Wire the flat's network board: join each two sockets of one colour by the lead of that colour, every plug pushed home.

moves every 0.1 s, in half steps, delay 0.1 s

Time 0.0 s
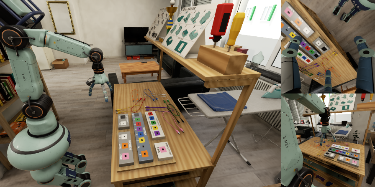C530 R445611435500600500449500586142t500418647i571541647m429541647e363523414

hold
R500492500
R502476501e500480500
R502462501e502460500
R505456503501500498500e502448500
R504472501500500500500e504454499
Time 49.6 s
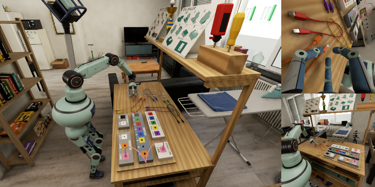C530 R487683546510557419418459461029t500477646i519511647m480512646e439586549

R502518481
R500510492
R500504498
hold
hold
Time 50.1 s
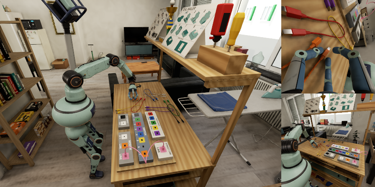C530 R487686543510557419418459461029t500477646i519511647m480512646e440586549

R500502500
R500506500500498498500
R502508500
R500508500
R500508498
R497508497
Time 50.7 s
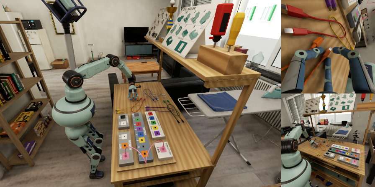C530 R487688543511557419418459460029t500478646i519511647m480512646e440588549

R500500500
Rt500499501
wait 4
R500504500t500502500i498498500m502499500
R500508500t500503499i496497498m503498499
Rt500505498i493496497m506496497
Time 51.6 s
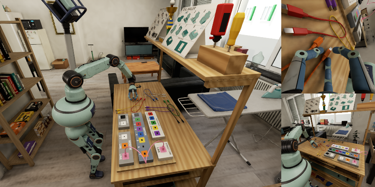C530 R487688543511557419418459460026t500479646i518511647m481511646e440588549

Rt500504499i493496497m506496498
hold
R500502500t500500501i499500500m501499500
Ri500500501
Ri501501501
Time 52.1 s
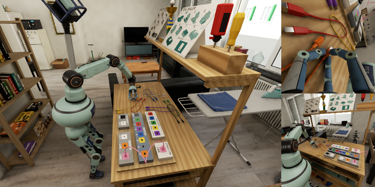C530 R487689543511557419418459460014t500484645i512507644m486508645e440589549

Rt500500501i500500501m501499500
R500500498t500501500i499499500m502498500
R500494498i497498499m503498499
R500488500t500502499m504497498
R500476500t500501500i499500500m502499499
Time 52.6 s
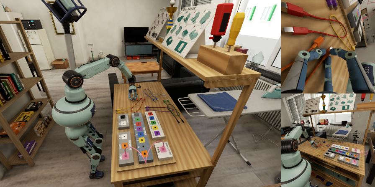C530 R487688543511557419418459460013t500485645i511506644m487508645e440587549

R500470500i501500501m501499500
R500476500
R500490500
R500496500t500502500i499500500
hold
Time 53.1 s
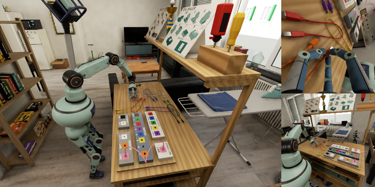C530 R487683543511557419418459460013t500485645i511506645m487508645e440583548

Rm502498499
Rm503498499
R500498500t500503499i498499499m505497498
R500482500501500498500t500505497i495497497m507495496
R502462500505504497500t500506497i495497497m507495496
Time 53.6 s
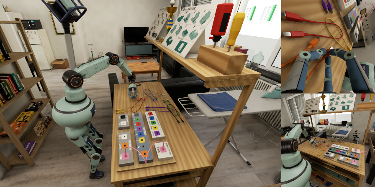C530 R487682543511557419418459460010t500486646i509506645m488508645e439582548

R506446499513514493500
R507438496520526489500t500507497i495497498m509493495
R509436496527538485500t500508496i494496497m511492494
R511438495533544484500t500509496i493496497m512491493
R514442497533548484500
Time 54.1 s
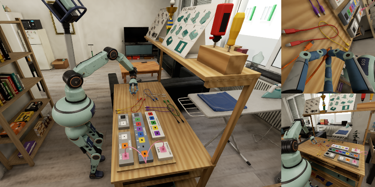C530 R489667543501570429407474473007t500487645i507504643m489508645e440565538

R516444496534550486500t500510495i493497496m513490492
R516448496534552486500t500509496i495497497m512491493
R516450496532552486500
R518454496530552489500
R518456496531554491500m512490492
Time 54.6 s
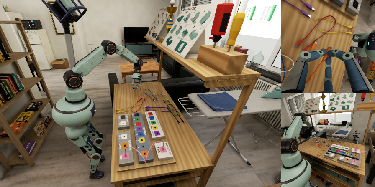C530 R492653542485590458402490515006t500488645i506504644m489508645e440551524

R518458498529554491500
R518460498527554494500i495498497
R518462498528554496500
R520462497528556498500
R522462497526556498500m512489492
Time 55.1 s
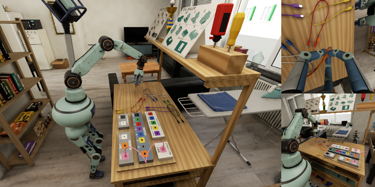C530 R497642543478597494420486559006t500488645i506504643m488507645e439543511

R522464497527556500500i496498497
R520466499527556502500
R522466499526554504500i496498498
R524468498524554507500
R525468500526556506500
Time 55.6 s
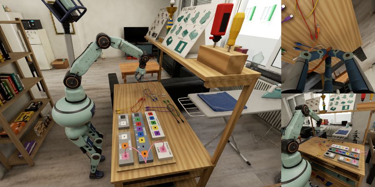C530 R503632543483594528460467585006t500488645i506504643m488507645e437538501

R525468500527556508500
R527468500527554510500
R529470499526554514500
R529472501526552514500
R531472501528552514500t499509495i497499499m512489491
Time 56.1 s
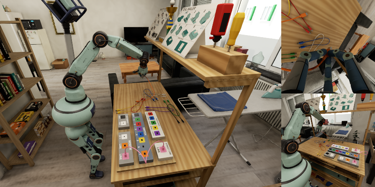C530 R512623545498581558515443581006t500487645i506504643m488507645e435535494

R531472501529552518500
R533474502529552518500
R536474504529552520500
R538474504529548520500t499510494i497498498m513488490
R542474505532548521500t499512494i495497497m515487489
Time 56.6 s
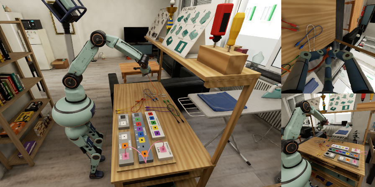C530 R521616546515566573555432549006t500487645i506504644m488507645e434533491

R544476504534548523500t499510495i498499499m513488491
R546476506534548523500t499511494i496498498m514487489
R551476509534546523500t499513493i494497497m516486488
R558478509536544522500t499514492i492496495m517485486
R566478509538542522500t499514492
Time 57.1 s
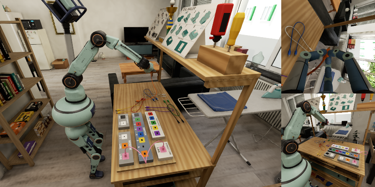C530 R536608548539546580581442493006t500488645i506504643m489507645e436535490

R574478509538540520500t499514492i493496496
R578482511529530512500t499514492m518485486
R576486511521520501500
R566492509511510495500
R551496507504502491500
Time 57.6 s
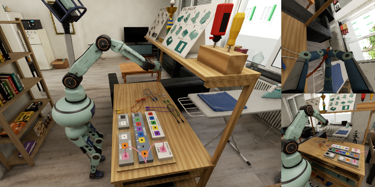C530 R556603551555531578581456461005t500488645i505504643m489507645e445544492

R536498506500500492500t499514492i494496497
R523500503501500494500t499512493i498498499m516486488
R513498501t499510494i501500500m513488490
R506500501t499510495
Rt499510495
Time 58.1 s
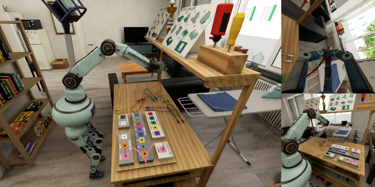C530 R562603551556528578579452461006t500487645i506504644m489507645e449548493

Rt499510495
hold
hold
hold
hold
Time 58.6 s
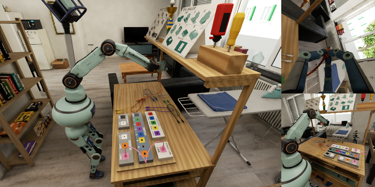C530 R562603552556528578579452461006t500487645i507504644m489507645e449548493

Rt499511494m513487490
hold
R494490499503500497500
R487476497507500494500
R482462492510500491500t499511495
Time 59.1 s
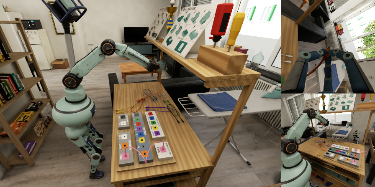C530 R561599551556523579577451459006t500487645i507504644m489507645e447547493

R478454485514500489500
R480446476516500488500
R486442466518500488500
R497448460518500488500
R508460453514500491500
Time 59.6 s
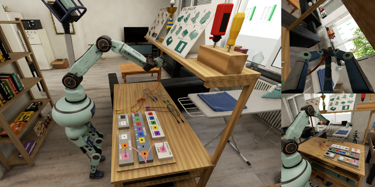C530 R557585543558505581572450452006t500487645i507504644m489507645e443541489

R516474455511500493500
R520484461507500494500
R518494473
R514498480
R507498488502500500500
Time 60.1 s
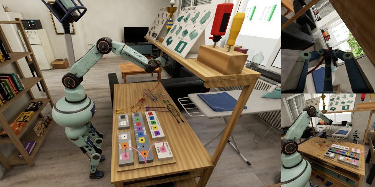C530 R562582535558500581570450450006t500487645i507504644m489507645e446544484

R503498493
R501500498
hold
hold
hold
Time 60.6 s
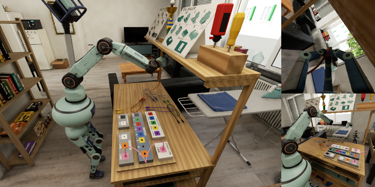C530 R562582534558500581570450449006t500487645i507504644m489507645e446545484

hold
B500499500
B500496500
B500493500
B500490500
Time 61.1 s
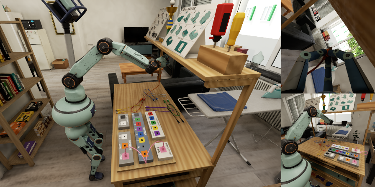C530 R562582532558500581570450449006t500487645i507504644m489507645e446545483

B500487500
B500484500
B500481500
B501478500
B501475500
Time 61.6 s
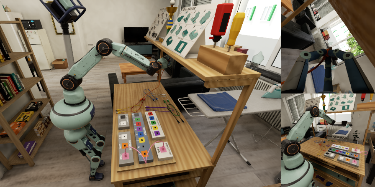C530 R564582523558500581570450449006t500487645i507504644m489507645e448545473

B500473501
B500471501
B500469500
B501467500
B501466500
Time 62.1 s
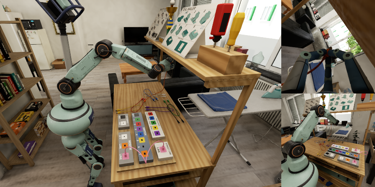C530 R567582506558500581570450449006t500487645i507504644m489507645e451545458

B500464500
B500462500
B500462501
B501462501
B501461500
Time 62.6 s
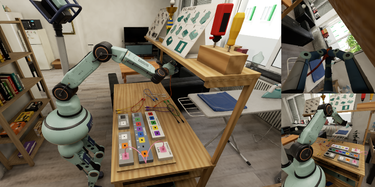C530 R570582488558500581570450450006t500487645i507504644m489507645e454545437

B501461500
B500461500
B500461500
B500462500
B501463501
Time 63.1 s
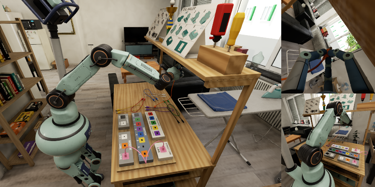C530 R574582467558500581570450450006t500487645i507504644m489507645e458545417

B501463501
B500465500
B500467500
B500469500
B501470500
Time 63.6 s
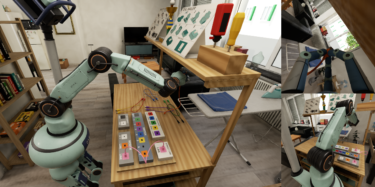C530 R577582449558500582570450450006t500487645i507504644m489507645e461545398

B501472500
B500475501
B500478501
B500480500
B500483500
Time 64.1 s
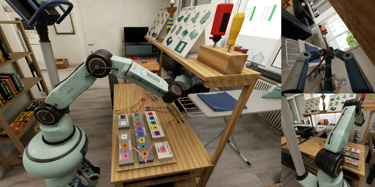C530 R579582436558500582570450450006t500487645i507504644m489507645e464545385

B500486500
B500489500
Rt499511494 B500492500
B500495500
hold
